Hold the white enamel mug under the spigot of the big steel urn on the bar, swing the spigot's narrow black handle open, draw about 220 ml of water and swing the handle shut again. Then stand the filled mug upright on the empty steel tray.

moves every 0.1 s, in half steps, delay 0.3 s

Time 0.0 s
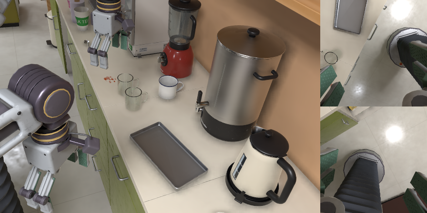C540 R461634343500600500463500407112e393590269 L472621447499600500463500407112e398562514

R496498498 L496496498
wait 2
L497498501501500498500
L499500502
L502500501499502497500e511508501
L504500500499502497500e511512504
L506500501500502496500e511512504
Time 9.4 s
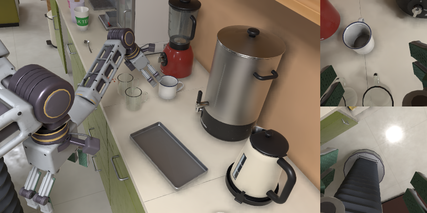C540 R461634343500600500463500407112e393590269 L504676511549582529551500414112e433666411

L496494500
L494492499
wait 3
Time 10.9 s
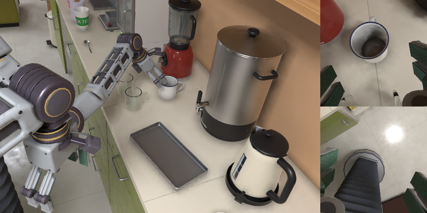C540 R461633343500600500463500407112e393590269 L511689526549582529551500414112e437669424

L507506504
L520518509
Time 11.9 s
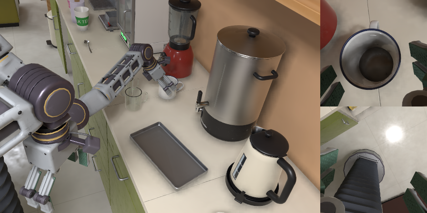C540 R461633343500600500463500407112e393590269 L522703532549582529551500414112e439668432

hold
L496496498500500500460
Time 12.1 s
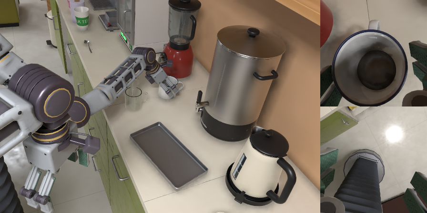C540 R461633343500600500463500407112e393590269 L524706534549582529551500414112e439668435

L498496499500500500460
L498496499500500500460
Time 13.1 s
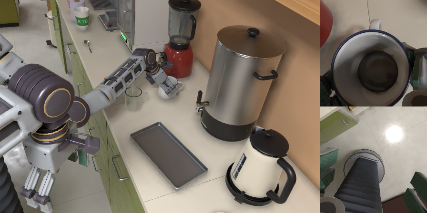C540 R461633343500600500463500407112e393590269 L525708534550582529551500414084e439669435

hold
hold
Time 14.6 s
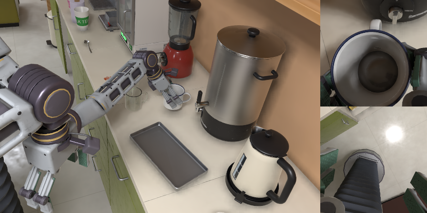C540 R461633343500600500463500407112e393590269 L530700503556582512521500402084e435669421

L544510424498516499500e507486483
L549502440498512499500
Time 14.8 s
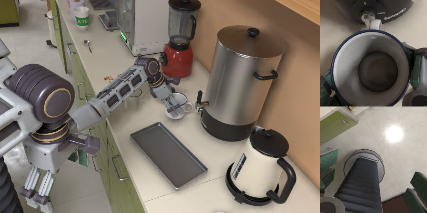C540 R461634343500600500463500407112e393590269 L533703493557582507512501401084e432670417

L547498453500510500500
L533506468
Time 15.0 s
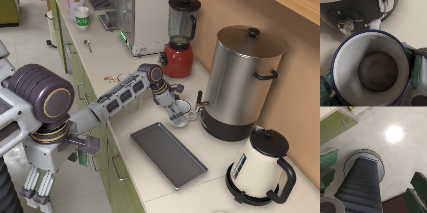C540 R461634343500600500463500407112e393590269 L537705484557582503506500400084e431670414

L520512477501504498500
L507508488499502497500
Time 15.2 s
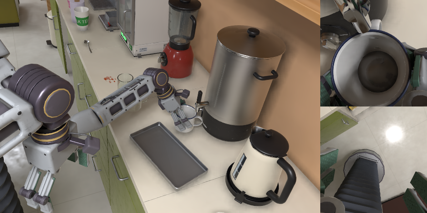C540 R461633343500600500463500407112e393590269 L542705478557582501502500400084e432668413

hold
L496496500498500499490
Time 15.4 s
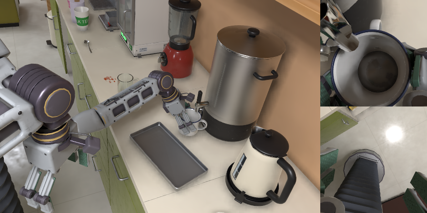C540 R461634343500600500463500407112e393590269 L546707475556583500500500400084e433667414

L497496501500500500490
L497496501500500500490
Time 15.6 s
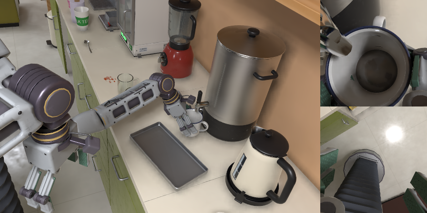C540 R461633343500600500463500407112e393590269 L547708474557582499499500400080e433668414

L498496499500500500490
hold
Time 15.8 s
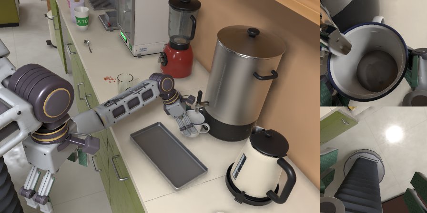C540 R461633343500600500463500407112e393590269 L546708474557582499499499400080e433668414

hold
L496496498501500498532
hold
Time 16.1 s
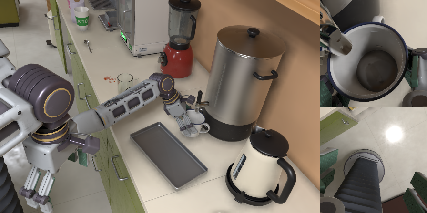C540 R461633343500600500463500407112e393590269 L547708474557582499499500400080e433668414

hold
hold
hold
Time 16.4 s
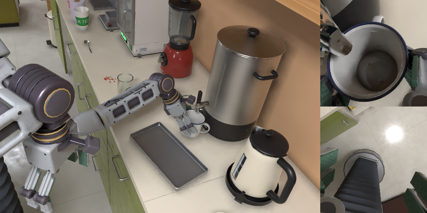C540 R461633343500600500463500407112e393590269 L547708474557582499499500400080e433668414

hold
L496488500
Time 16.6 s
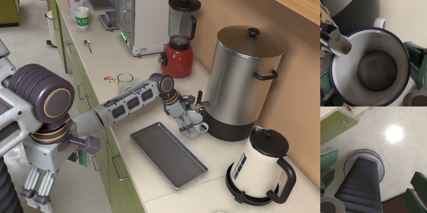C540 R461633343500600500463500407112e393590269 L547708474558582499499500400105e433668414

L493474501501496503500
L491450500501492503500
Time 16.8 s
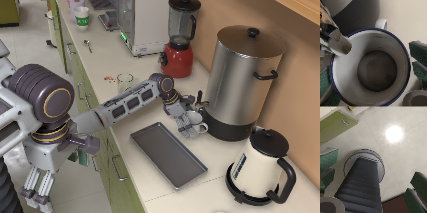C540 R461633343500600500463500407112e393590269 L547708474558582499499500400112e433668414

L488428498501486503500
L485412499500482504500e514468474
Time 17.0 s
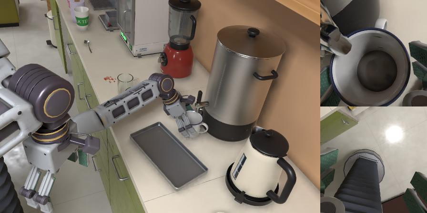C540 R461633343500600500463500407112e393590269 L546708474558582499499500400112e433668414

L485402499499476506500
L488404498499472506500
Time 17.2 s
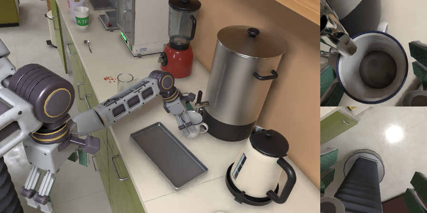C540 R461634343500600500463500407112e393590269 L546703475557582501502500400112e433667412

L489414499499470506500
L492434498499472506468
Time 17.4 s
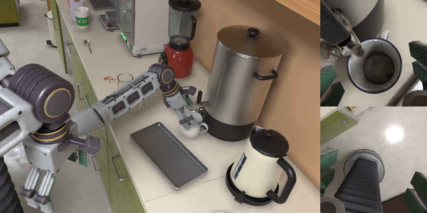C540 R461633343500600500463500407112e393590269 L544695475556583505508500400112e434664410

L495452497500480504500
L496472498501488503500
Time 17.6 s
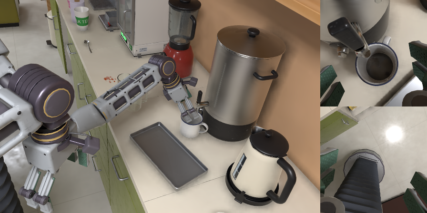C540 R461633343500600500463500407112e393590269 L543685474553584509518500402112e436660407

hold
hold
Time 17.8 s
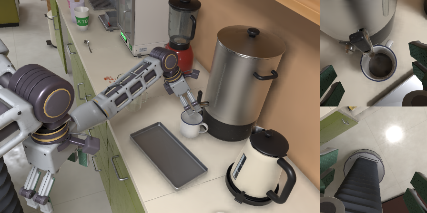C540 R461633343500600500463500407112e393590269 L542678474551585514528500404109e438657405

hold
hold
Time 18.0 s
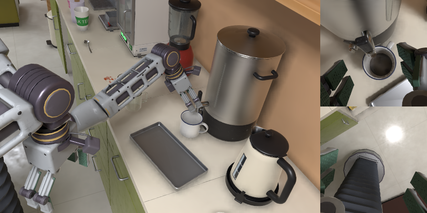C540 R461633343500600500463500407112e393590269 L542676474549586517532500405085e438656405

L496494498
hold
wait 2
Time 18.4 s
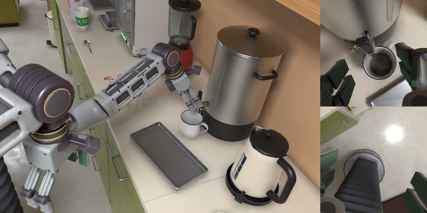C540 R461633343500600500463500407112e393590269 L542675474549586517533500406080e438656405

L511490504500500500462
L526484512
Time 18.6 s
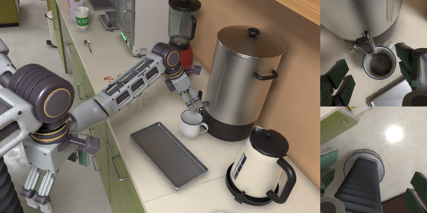C540 R461633343500600500463500407112e393590269 L542675474549586517533500406080e438656405

L533478516
L529480514
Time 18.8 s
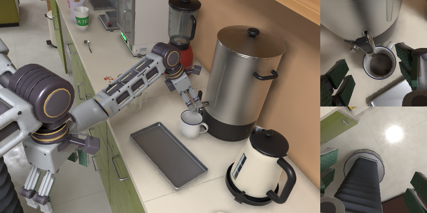C540 R461633343500600500463500407112e393590269 L542675474549586517533500406080e438656405

L517484507
hold
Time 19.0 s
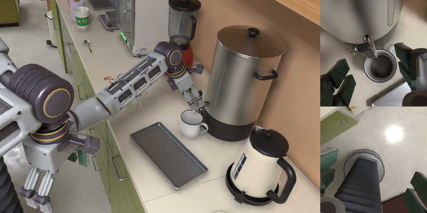C540 R461633343500600500463500407112e393590269 L545674475548586517533500406072e441654407

hold
L495496497500500500472
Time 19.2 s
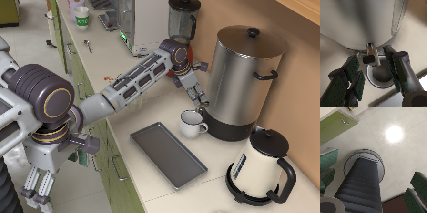C540 R461633343500600500463500407112e393590269 L549672477548586517533500406042e443652410

hold
hold
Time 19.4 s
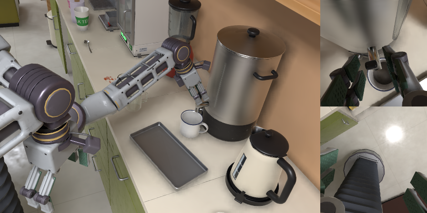C540 R461634343500600500463500407112e393590269 L550672477548586517533500406042e444652410

hold
hold
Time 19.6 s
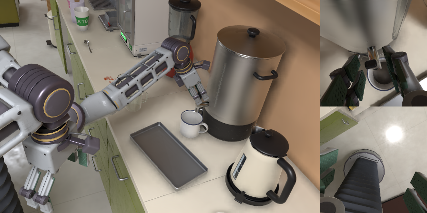C540 R461633343500600500463500407112e393590269 L549671477548586517533500406040e444652410

L498496499
L496496498499500497493
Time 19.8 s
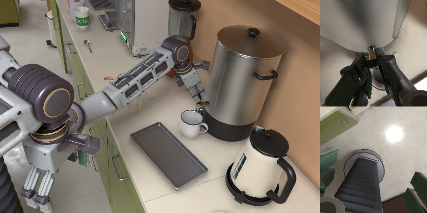C540 R461633343500600500463500407112e393590269 L549672477548586517533500406018e444652410

L489496496499500497504
L480498491
L467506486499500502500
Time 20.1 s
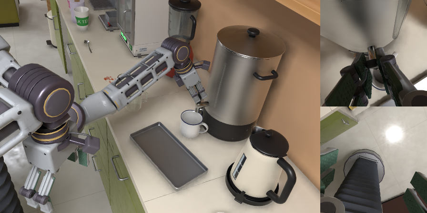C540 R461633343500600500463500407112e393590269 L549672477548586517533500406018e444652410

L459514484e483508477
L464518487
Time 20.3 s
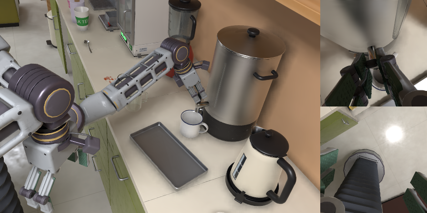C540 R461634343500600500463500407112e393590269 L549672477549585517533500406018e443652409

L477516492
L485510494
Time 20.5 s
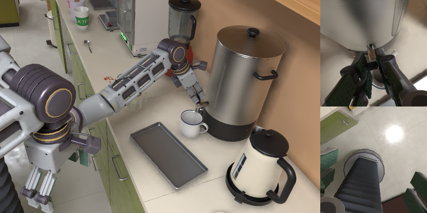C540 R461634343500600500463500407112e393590269 L547672476550585517533500405018e441654408

hold
hold
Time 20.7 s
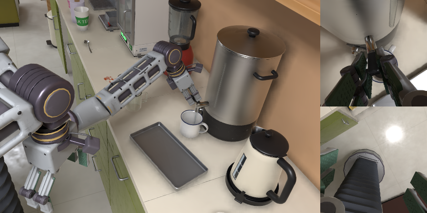C540 R461633343500600500463500407112e393590269 L544674475550585517533500406018e439655405

hold
hold
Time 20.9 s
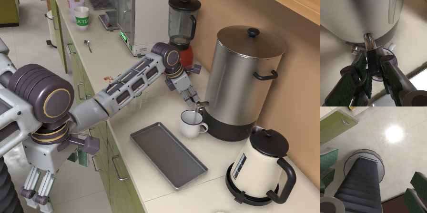C540 R461633343500600500463500407112e393590269 L543675475550585517532500405018e439655405

hold
hold
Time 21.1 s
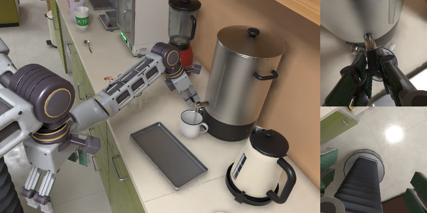C540 R461634343500600500463500407112e393590269 L543675475550585517533500405018e439655404

hold
hold
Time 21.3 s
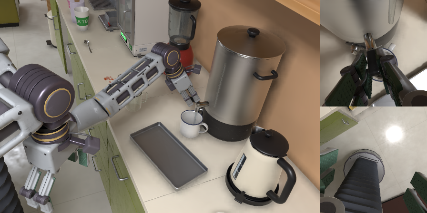C540 R461634343500600500463500407112e393590269 L543675475550585517533500405018e439655404

hold
hold
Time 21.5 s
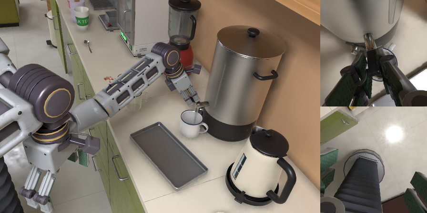C540 R461634343500600500463500407112e393590269 L543675475550585517533500405018e439655404

hold
hold
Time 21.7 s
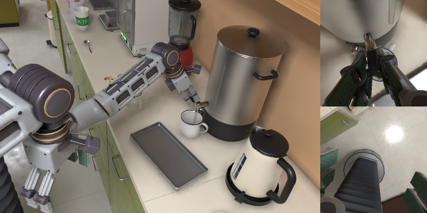C540 R461634343500600500463500407112e393590269 L543675475550585517533500405018e439655404

hold
hold
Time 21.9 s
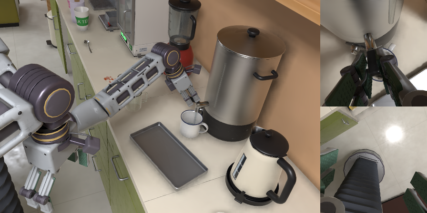C540 R461634343500600500463500407112e393590269 L543675475550585517533500405018e439655404

hold
hold
